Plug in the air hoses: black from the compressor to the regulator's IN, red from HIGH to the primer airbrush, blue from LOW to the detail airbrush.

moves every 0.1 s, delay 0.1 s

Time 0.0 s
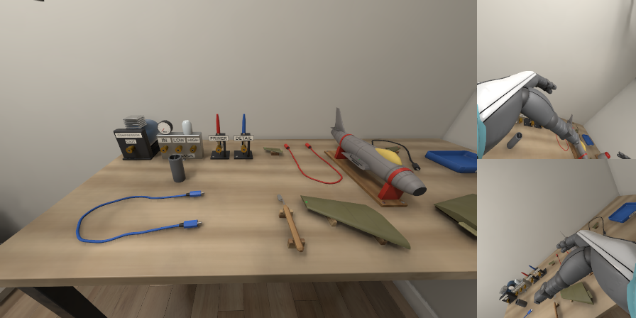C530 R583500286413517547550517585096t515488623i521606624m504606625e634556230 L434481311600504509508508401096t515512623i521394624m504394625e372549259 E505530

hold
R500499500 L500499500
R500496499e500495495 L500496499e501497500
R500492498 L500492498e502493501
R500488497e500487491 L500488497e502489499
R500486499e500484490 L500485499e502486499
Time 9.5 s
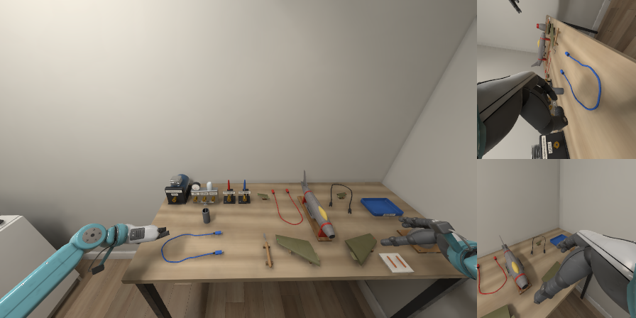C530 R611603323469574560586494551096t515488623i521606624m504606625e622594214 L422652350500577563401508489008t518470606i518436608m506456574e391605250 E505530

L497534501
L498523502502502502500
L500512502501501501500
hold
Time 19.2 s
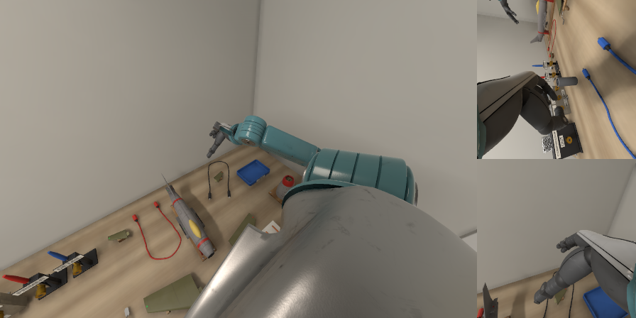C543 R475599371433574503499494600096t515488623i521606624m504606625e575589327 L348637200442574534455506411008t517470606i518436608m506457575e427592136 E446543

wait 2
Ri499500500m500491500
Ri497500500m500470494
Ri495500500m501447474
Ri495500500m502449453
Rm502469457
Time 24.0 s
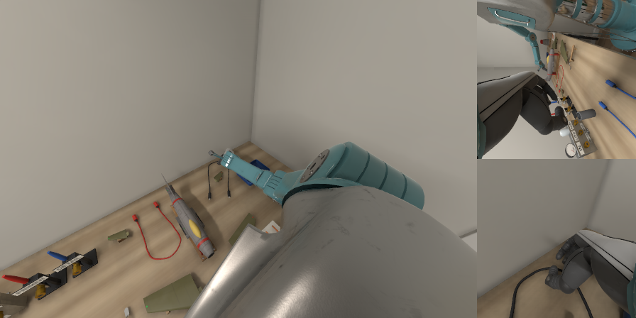C543 R476662415449581530545495589008t517530607i518564608m506544574e534606324 L371615192460574554423505437008t517470606i518436608m506457575e432581123 E446543

R498510502
R498509501
R499507500t500503499i500498500
R500504500t500505499i500495500
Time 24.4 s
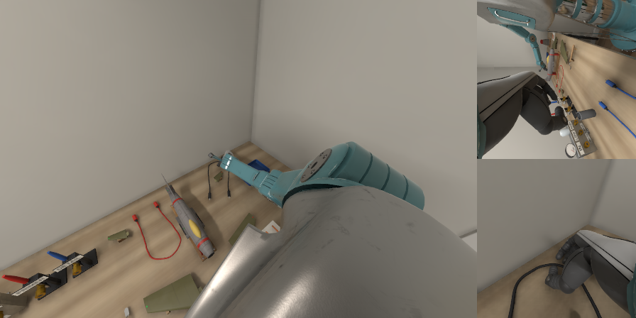C543 R475665416449581530545495589008t518531606i518563608m506544574e531606325 L371615192460574554423505437008t517470606i518436608m506457575e432581123 E446543

R501504501t500505500
Ri501495500
Ri500495500
R501503500i501495500
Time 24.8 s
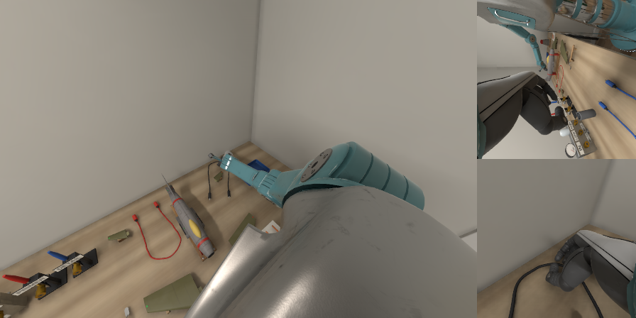C543 R475666416449581530545495589000t519536606i518558608m506544574e530606325 L371615192460574554423505437008t517470606i518436608m506457575e432581123 E446543

Rt499501501i501495500
Rt499502501i501495500
Rt499503501
Ri501495499
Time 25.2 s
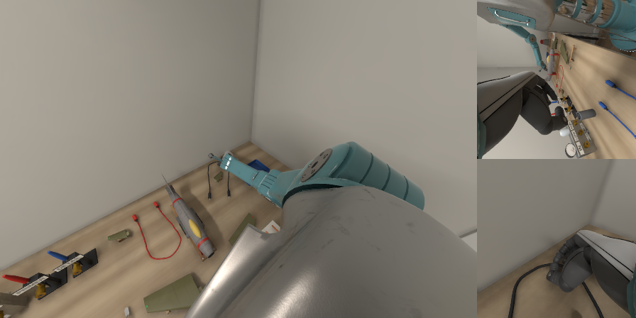C543 R475666416449581530545495589000t519537606i519552608m506544574e530606325 L371615192460574554423505437008t517470606i518436608m506457575e432581124 E446543

Rt498503500i500495498
Rt498504500
Rt499503498
Rt500509494i502490493m500500497
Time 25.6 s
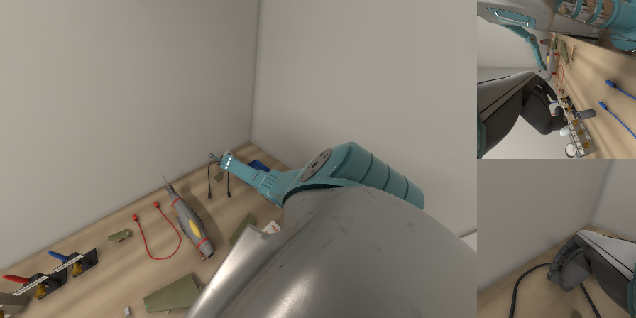C543 R475666416449581530545495589000t519538607i519552609m506544574e530606325 L371615192460574554423505437008t517470606i518436608m506457575e432581123 E446543

R501498499t501515491i504485489
R499488496t501516490i504485488m500500497
R496471490501498500500t500514492i503486490m500500497e523501498
R495456480501493500500t500510495i502490493m500500497
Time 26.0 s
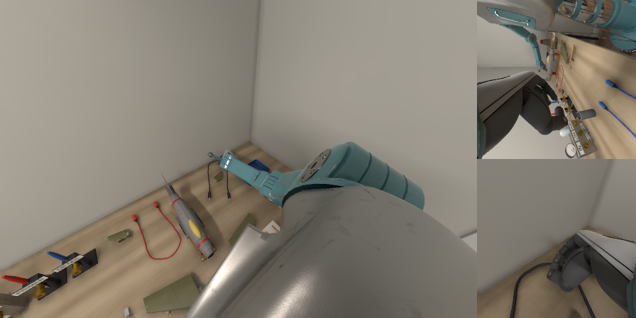C543 R474658413449581529543494590000t519538606i519551609m506544570e535606324 L371615192460574554423505437008t517470606i518436608m506457575e432581123 E446543

R495449471500488501500t500508496i502491494m500500497
R496446466499484501500t500510495i502490493m500500497
R497447462499481501500t500512493i502488491m500500497e549482507
R500448460500478502500t500513492i503487490m500500497e550474510
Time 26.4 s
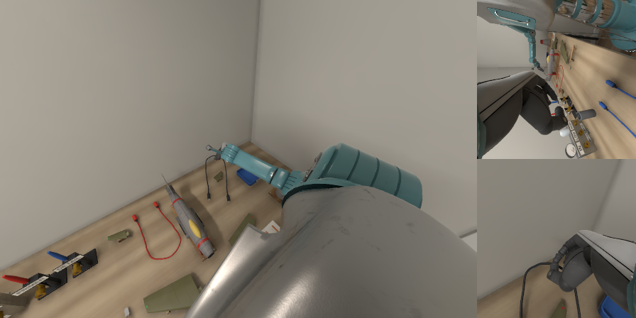C543 R472636398443580517521495598000t519538607i519552609m506544566e554603325 L371615192460574554423505437008t517470606i518436608m506457575e432581123 E446543

R503450459500477502500t500515491i503486489m500500497e549467511
R504453457500476502500t501516490i504484488m500500497
R506458454499476502500i504484488m500501498
R507462451499475503500
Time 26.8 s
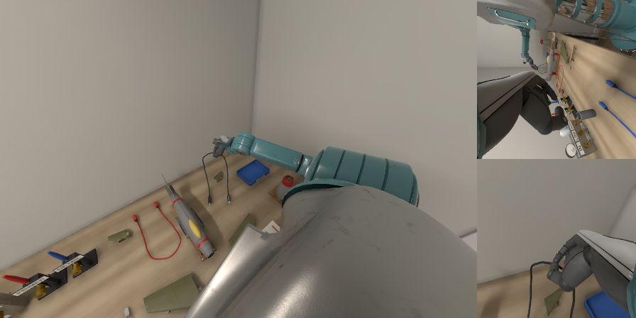C543 R474619382438579499492495600000t519538607i519551609m506544563e573589328 L371615192460574554423505437008t517470606i518436608m506457575e432581123 E446543

R507464450499476503500m500501499
R507465451499477503500
R506462460498479503500
R503456473498481503500
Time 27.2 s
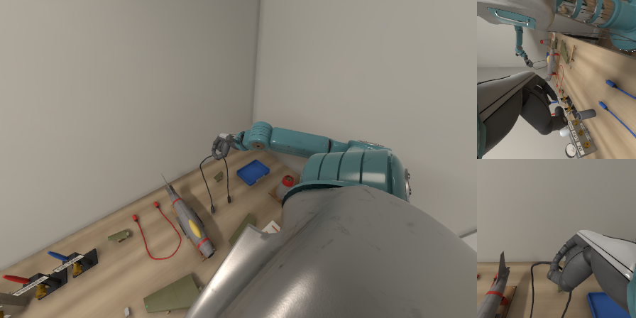C543 R477604361439576478461495592000t519538607i519551609m506545563e586574327 L371615192460574554423505437008t517470606i518436608m506457575e432581123 E446543

R501448486499482503500
R500439494498483504500
R499433498498485503500
R499431499499489503500
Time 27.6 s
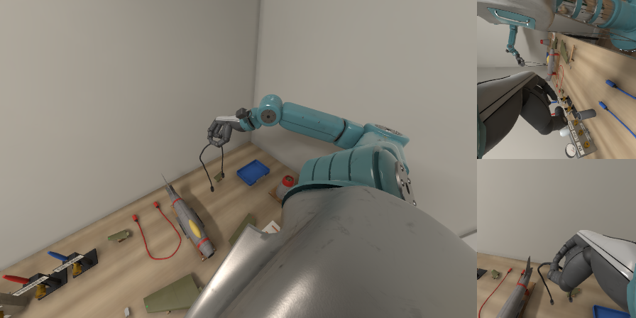C543 R478580356443573463441495581000t519538607i519551609m506545562e586565331 L371615192460574554423505437008t517470606i518436608m506457575e432581123 E446543

R499436499499493502500
R500445499
R500455500
R500466500
